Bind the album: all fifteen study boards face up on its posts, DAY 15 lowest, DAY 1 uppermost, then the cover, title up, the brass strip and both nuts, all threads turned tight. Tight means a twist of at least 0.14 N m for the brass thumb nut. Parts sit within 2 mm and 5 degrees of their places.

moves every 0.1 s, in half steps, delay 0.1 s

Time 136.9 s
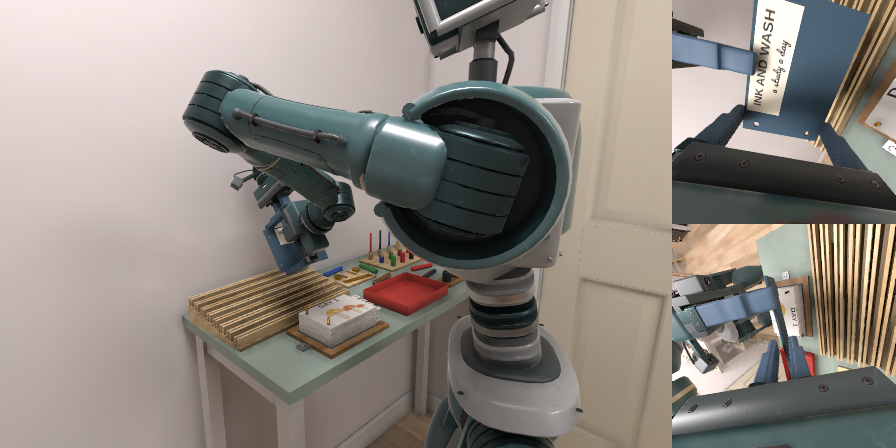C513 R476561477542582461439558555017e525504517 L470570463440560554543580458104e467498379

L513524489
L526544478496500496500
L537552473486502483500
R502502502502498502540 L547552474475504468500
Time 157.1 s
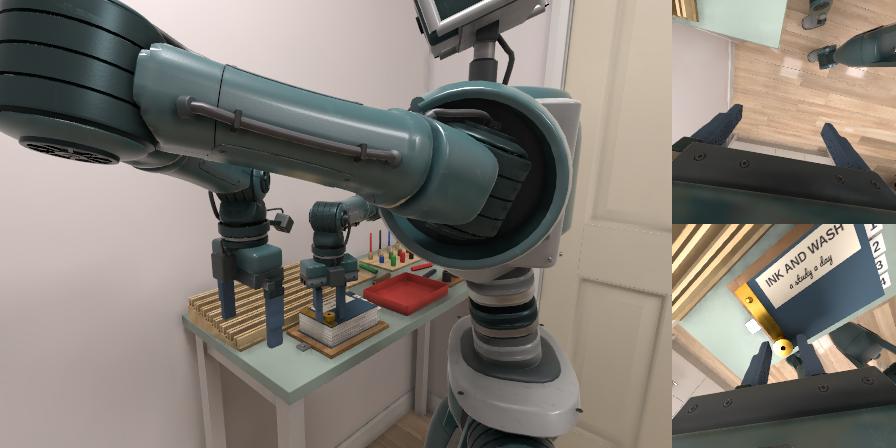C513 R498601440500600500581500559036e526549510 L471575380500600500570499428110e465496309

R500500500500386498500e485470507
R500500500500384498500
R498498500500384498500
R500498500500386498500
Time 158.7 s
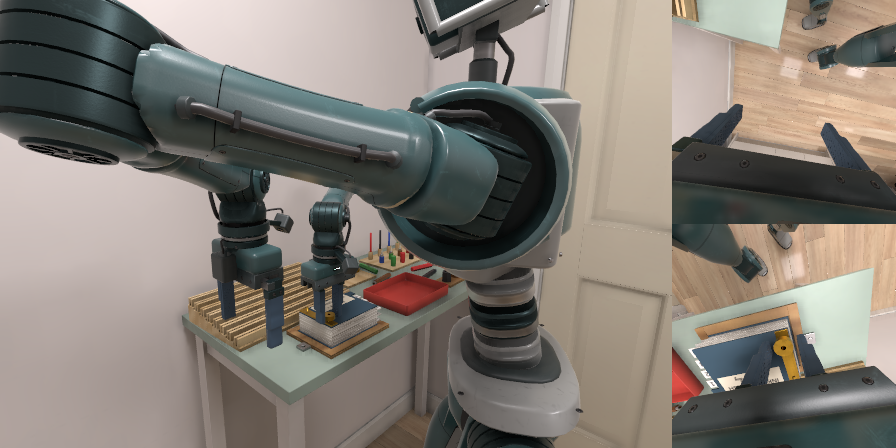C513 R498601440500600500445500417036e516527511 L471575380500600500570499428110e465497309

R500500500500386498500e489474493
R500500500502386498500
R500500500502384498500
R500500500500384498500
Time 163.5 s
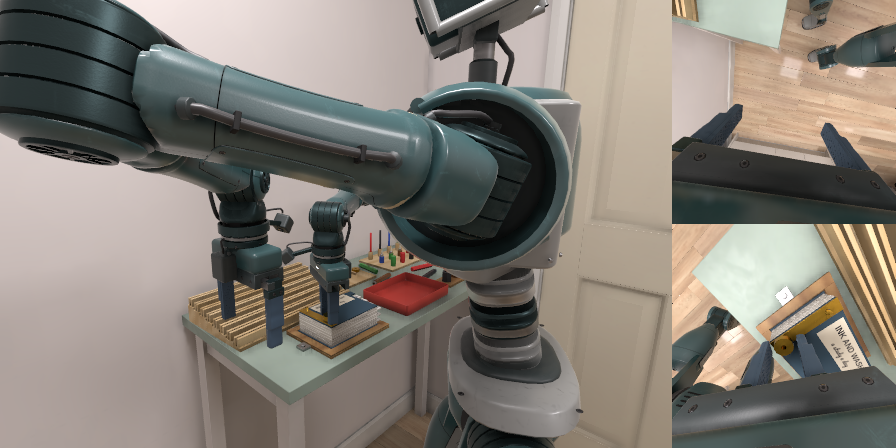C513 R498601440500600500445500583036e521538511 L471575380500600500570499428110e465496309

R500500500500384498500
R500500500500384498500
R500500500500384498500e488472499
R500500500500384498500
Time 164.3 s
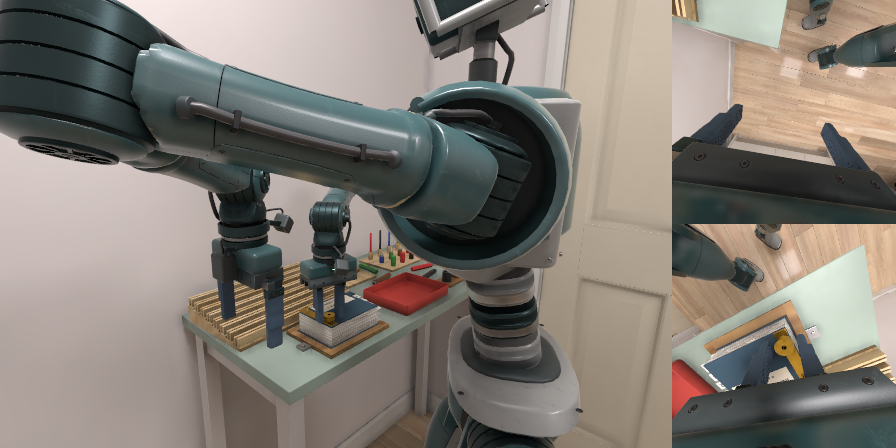C513 R498601440500600500428500431036e517528511 L471575380500600500570499428110e465496309

R500500500500384498500
R498498500500384498500
R500498500500384498500
R500500500502384498500
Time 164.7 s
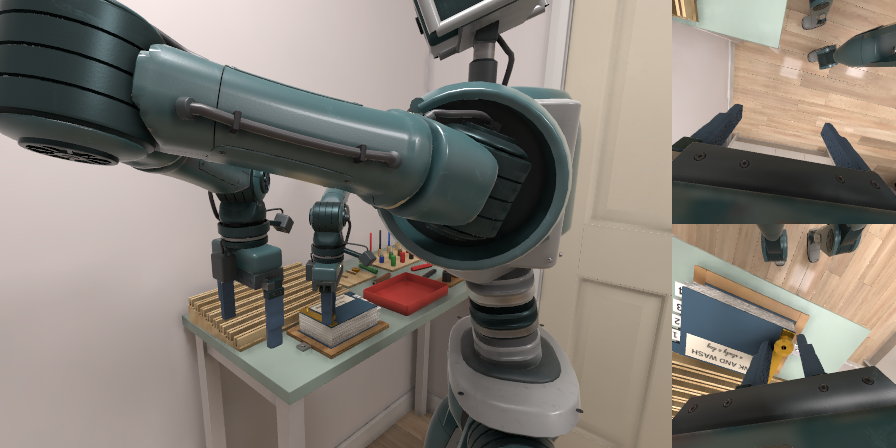C513 R498601440500600500507500400036e515523510 L471575380500600500570499428110e465497309

R500500500502386498500e487474491
R500500500500386498500
R500500500500400498484
R500500500500482500500
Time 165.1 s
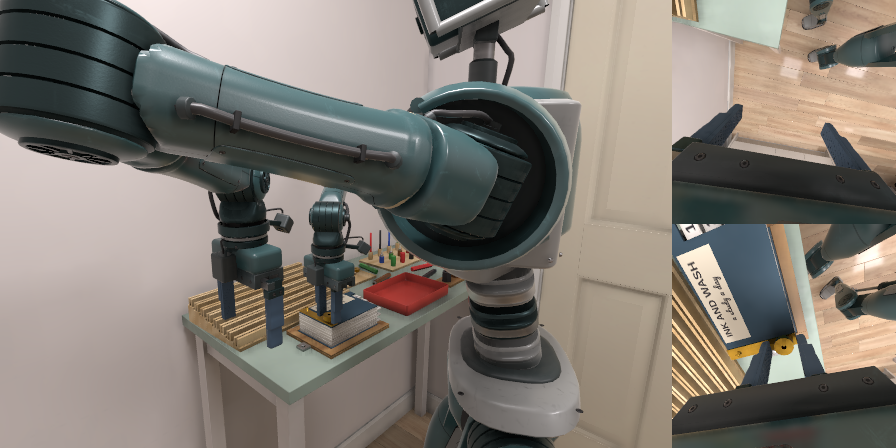C513 R498601440500600500580500440034e513518508 L471575380500600500570499428110e465497309

R500500500500568502500
R500500500500608502500e506516505
R500500500500616502500
R500500500500616502494
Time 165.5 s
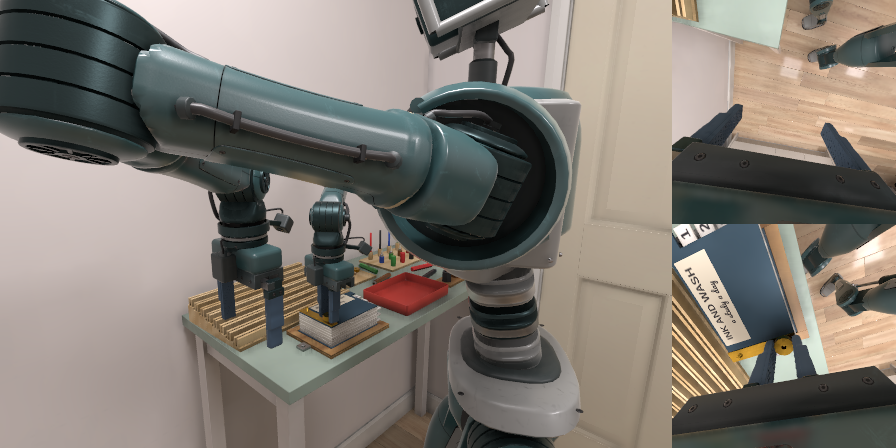C513 R498601440500600501544500410024e514521509 L471575380500600500570499428110e465497309

R500500500498616502500
R500500500498616502500
R500500500500614502500
R500500500500616502500e508520503
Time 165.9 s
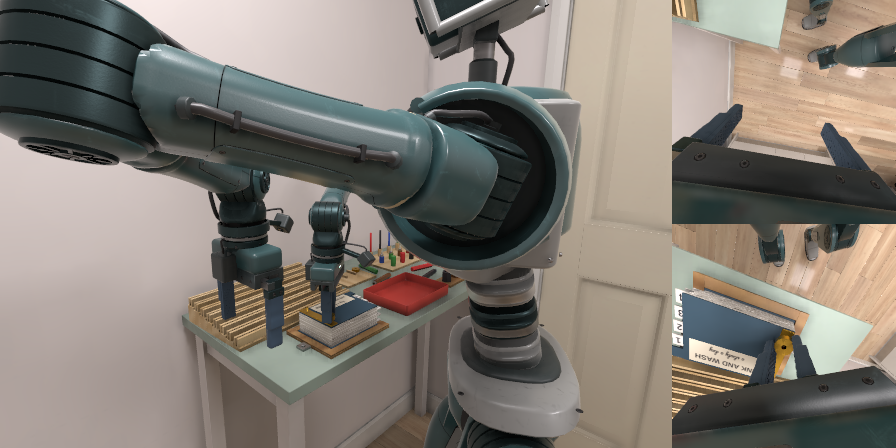C513 R498601440500600500459500409024e516527510 L471575380500600500570499428110e465497309

R500500500500616502500
R500500500500616504500
R500500500500614504500
R500500500500616502500
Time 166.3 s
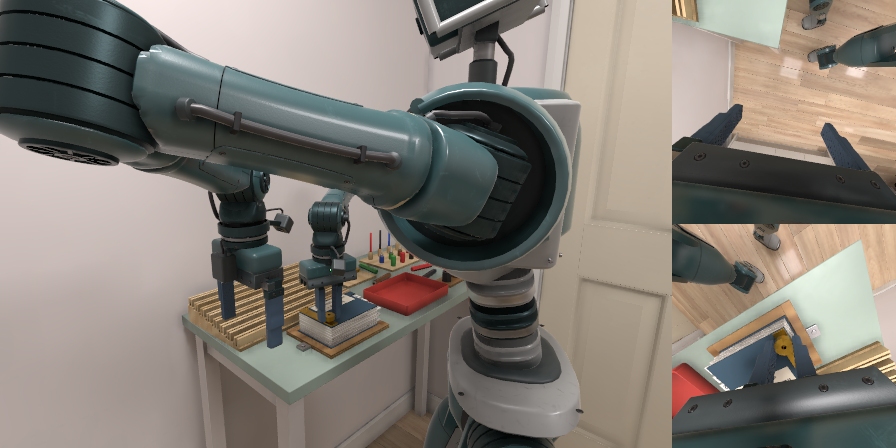C513 R498601440500600500407500463024e518531511 L471575380500600500570499428110e465497309

R500500500500616502500e508518501
R500500500500616504500
R500500500500616504500
R500500500500614502500
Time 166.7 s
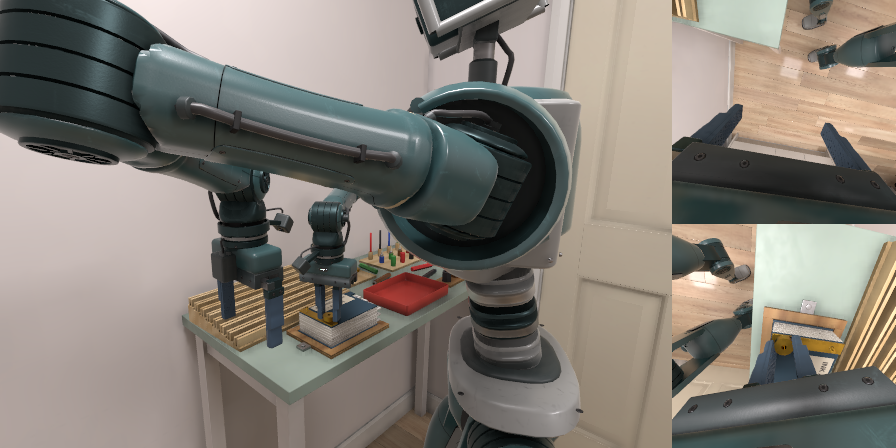C513 R498601440500600500412500548024e520536511 L471575380500600500570499428110e465497309

R500500500500614502500
R500500500500616502500
R500500500500616502500e510522497
R500500500502614502500
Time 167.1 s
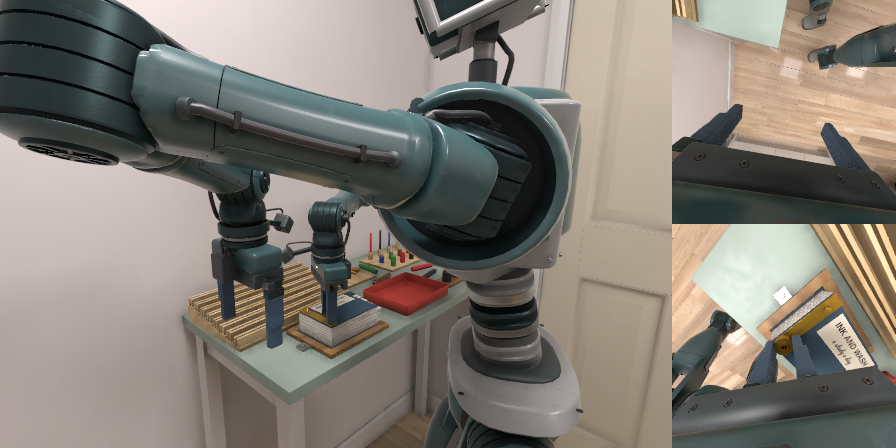C513 R498601439501600500491500600024e523543511 L471575380500600500570499428110e465497309

R500500502502614502500
R500500502500616502500
R500500502502616502500
R502500502502616502500e511522495
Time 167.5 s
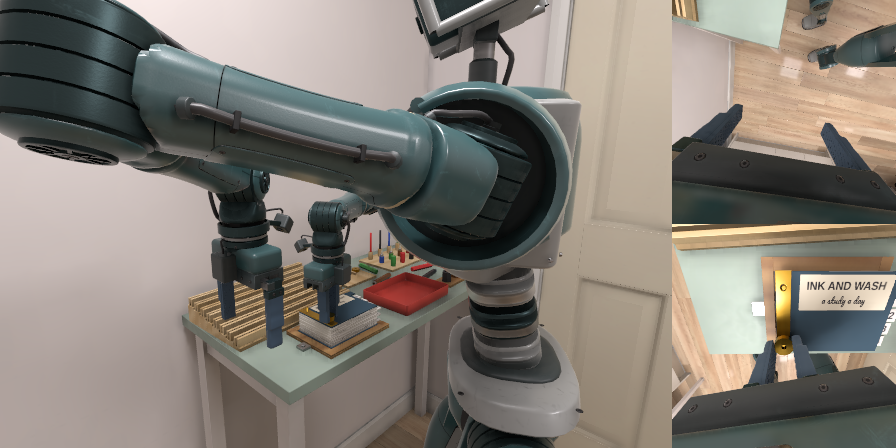C513 R498601439500600500571500570024e526549509 L471575380500600500570499428110e465497309

R502500502500600502512
R502500502500520500500
R500500502502432500500
R498500500500390500500
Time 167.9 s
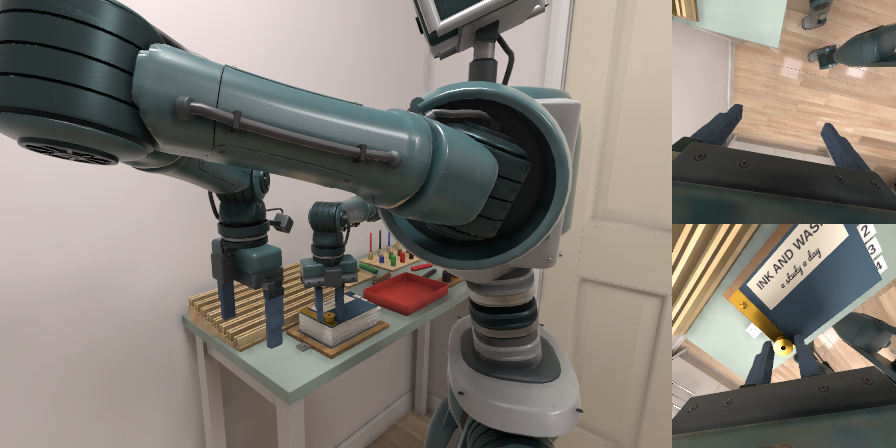C513 R498601440500600500592500540036e527550509 L471575380500600500570499428110e465496309

R500500498500384498500
R502500498500384498500e484470504
R500500498500384498500
R500498500500386498500
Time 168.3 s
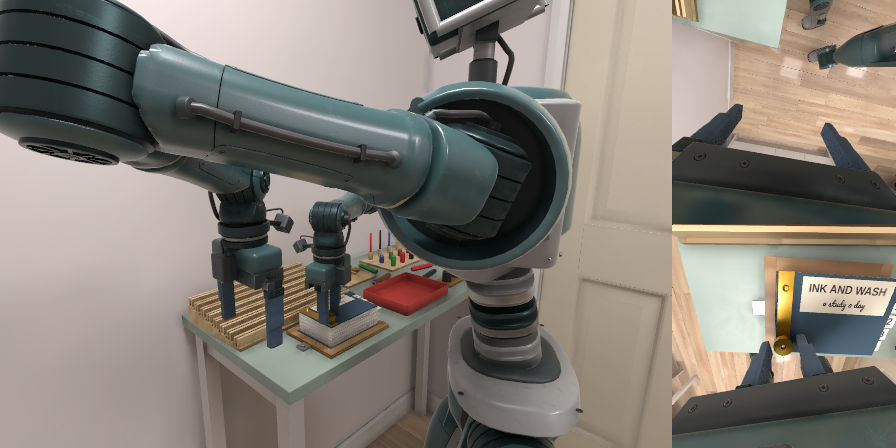C513 R498601440500600500529500596036e524544511 L471575380500600500570499428110e465497309

R500498500500384498500
R500500500500384498500
R500500500500384498500e486468501
R500500500500386498500
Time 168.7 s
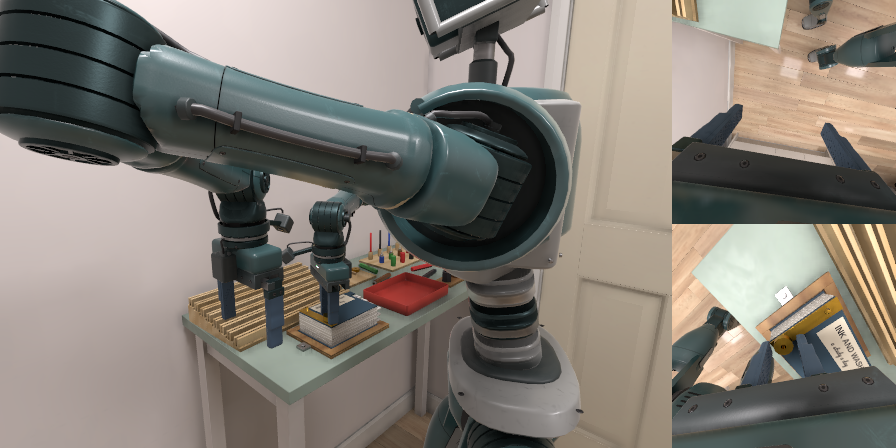C513 R498601440500600500454500589036e522540511 L471575380500600500570499428110e465497309

R498500500500386498500
R500500500500384498500
R500500500500384498500
R500500498500384498500
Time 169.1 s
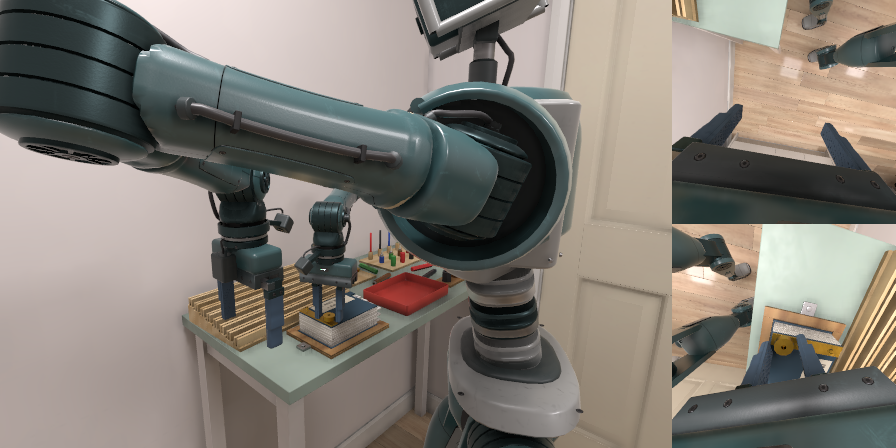C513 R498601440500600500401500511036e519533511 L471575380500600500570499428110e465497309

R500500500500384498500
R500500500500386498500e488472497
R500500500500386498500
R500498500500386498500
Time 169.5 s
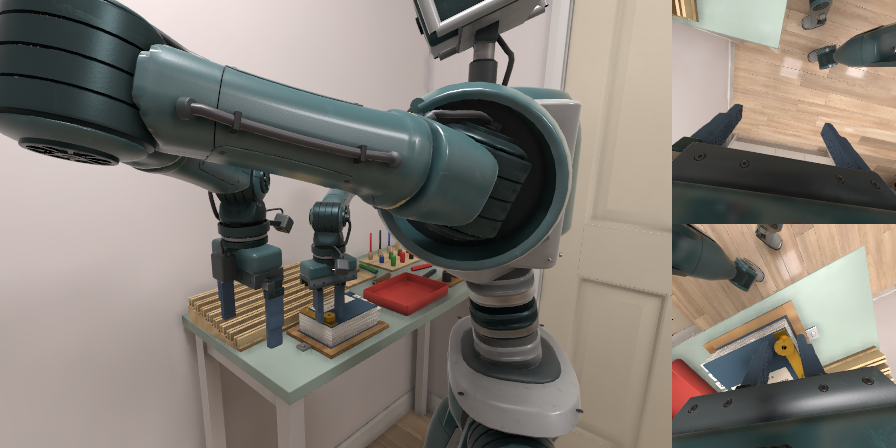C513 R498601440500600500428500431036e517528511 L471575380500600500570499428110e465497309

R498498500500384498500
R500500500502384498500
R500500500500384498500e489472493
R500500500500384498500
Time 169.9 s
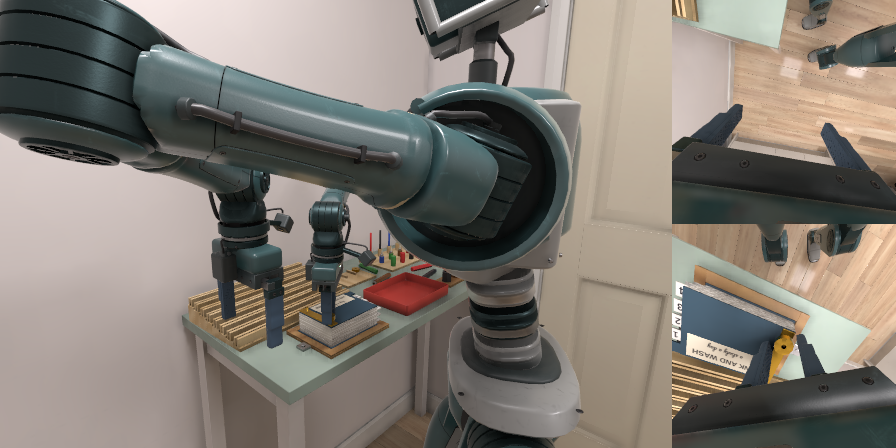C513 R498601440500600500507500400036e514522510 L471575380500600500570499428110e465497309

R500500500500384498500
R500500498500386498500
R498500500500392500500
R500500500500434500500
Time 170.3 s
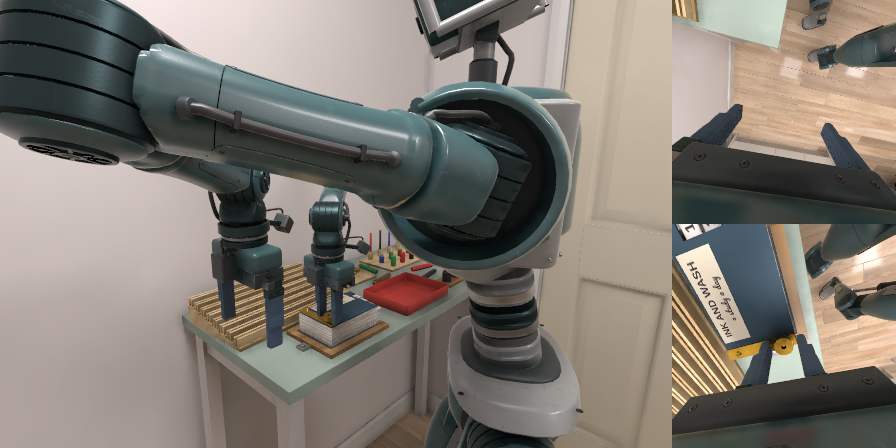C513 R498601440500600500581500441036e513518508 L471575380500600500570499428110e465497309

R502500500500478500500
R500500500500496500500
hold
hold
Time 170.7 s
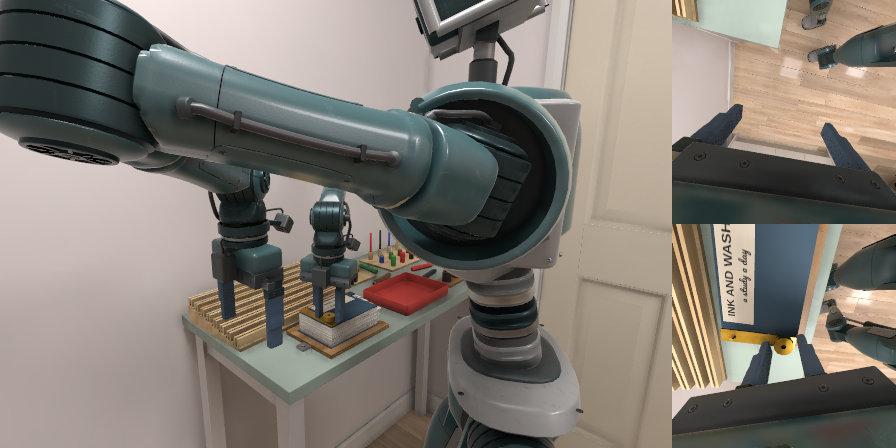C513 R498601440500600500591500458036e513517508 L471575380500600500570499428110e465497309

R500500500500550500484e500502500
R502500502500598500500
R502500502500614502500
R502500502500616502500
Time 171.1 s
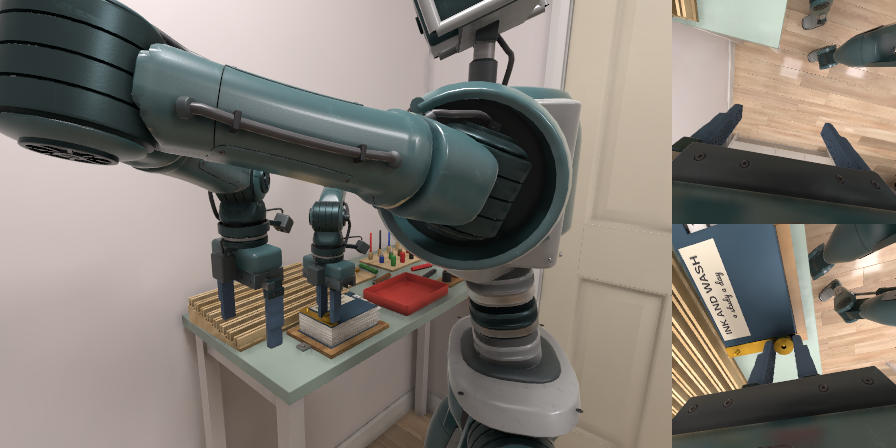C513 R498601440500600500553500415025e514520509 L471575380500600500570499428110e465497309

R502500502500616502500
R502500502500614500492
R502500502500616500500
R502500502500616502500e510520505
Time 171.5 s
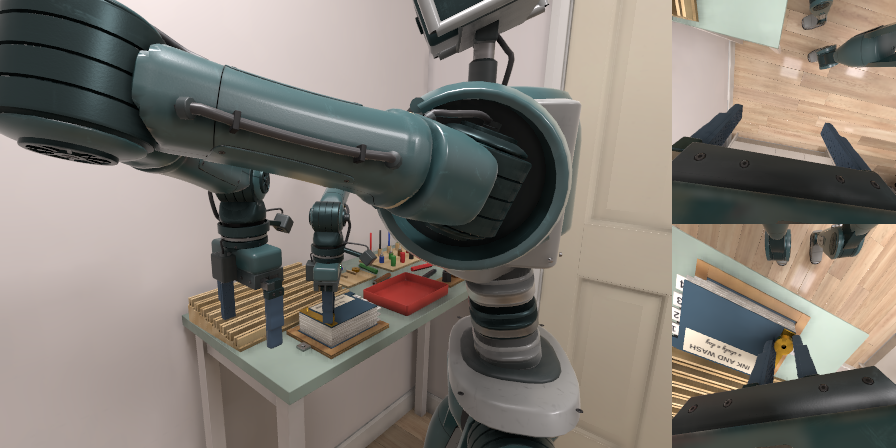C513 R498601440500600500480500402025e515524510 L471575380501600500570499428110e465497309

R502500500500616502500
R502500500500616502500
R502500500498616502500
R500500502498616502500e512518505
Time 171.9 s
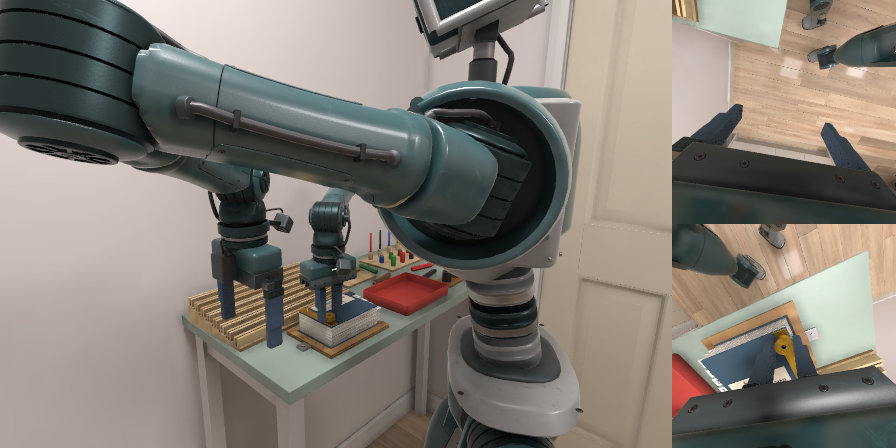C513 R498601440500600500407500463025e518531511 L471575380500600500570499428110e465496309

R500500502500616502500
R500500502500616502500
R500500500500616502500
R500500500502616502500
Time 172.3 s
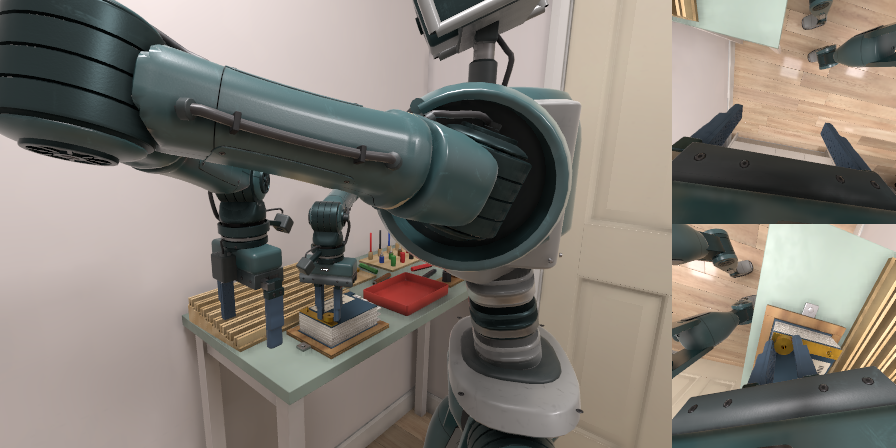C513 R498601440500600500412501547025e520536511 L471575380500600500570499428110e465497309

R500500502502616502500
R500500502500616502500
R500500502502616502500e510520501
R500500502502614502500
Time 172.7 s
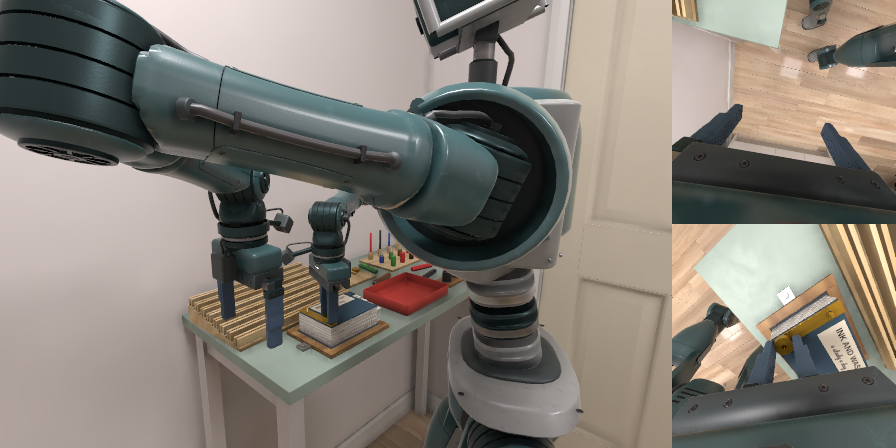C513 R498601440500600500480500598025e523541511 L471575380500600500570499428110e465497309

R500500502502616502500
R502500502502616502500
R502500502502616502500
R502500502500614502500e512522497
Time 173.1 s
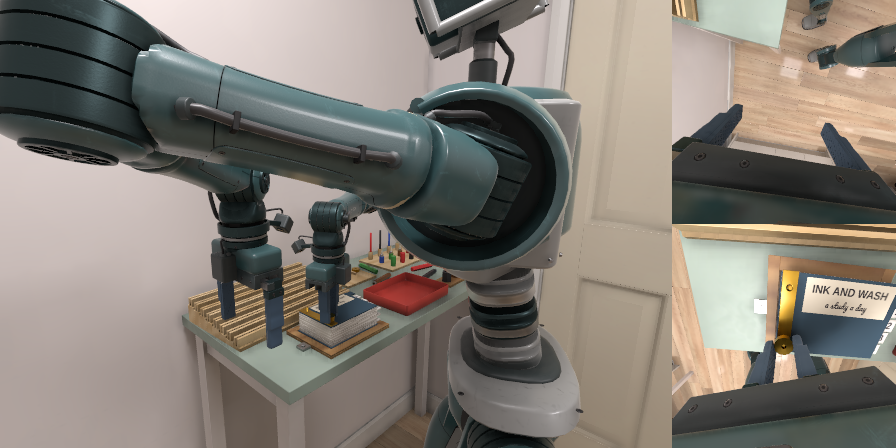C513 R498601439500600500563500578025e526548510 L471575380501600500570499428110e465497309

R500500504500614502500
R502500504500600502511
R502500502502518500500
R500500500502432498500
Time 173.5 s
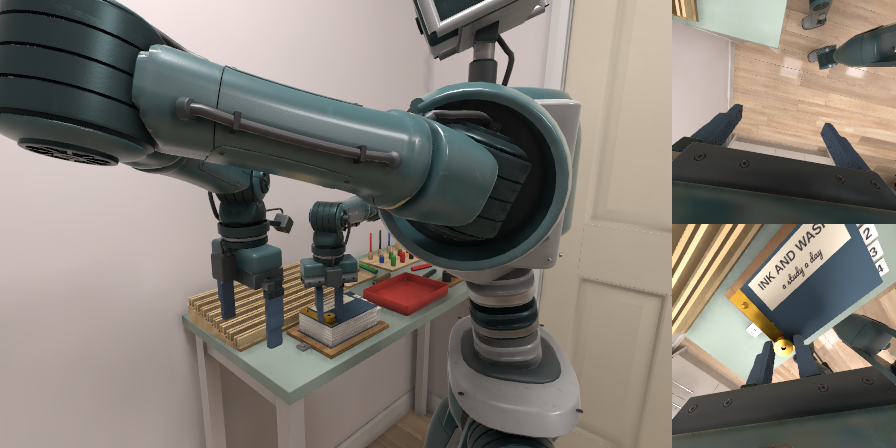C513 R498601440500600500595500532036e528551509 L471575380500600500570499428110e465497309

R498500498500392498500
R500500498500384498500e485468507
R502500500500384498500
R500498500500386498500
